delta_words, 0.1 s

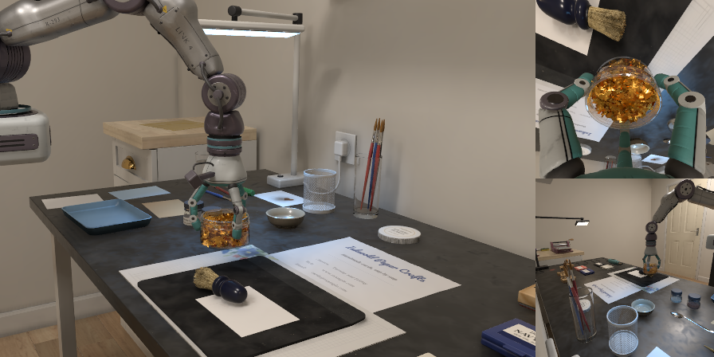R -71 302 955, 0 100 0, -49 0 87, 79, tips 0 -48 123, 39 23 123, -40 23 123. Camera 397, 0 22 97, 100 -1 0

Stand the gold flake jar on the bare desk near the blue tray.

R left 28 up 1 away 19 ccw 2 close 15t500509500i488494499m512493499
